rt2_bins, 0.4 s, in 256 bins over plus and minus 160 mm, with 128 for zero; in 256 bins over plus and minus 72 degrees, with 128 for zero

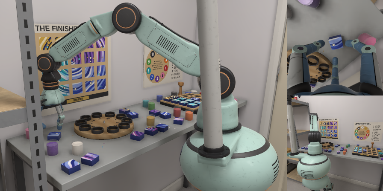R 543 247 915, -1 0 -100, 98 -17 -1, 62, tips 0 -39 146, 34 19 146, -33 19 146. Base. Camera -272 890 1297, 50 -83 -25, -85 -52 2

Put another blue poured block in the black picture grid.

0 128 129 117 128 128 127 144 128 128 128 128 128 128 128 128 128 128 128 128
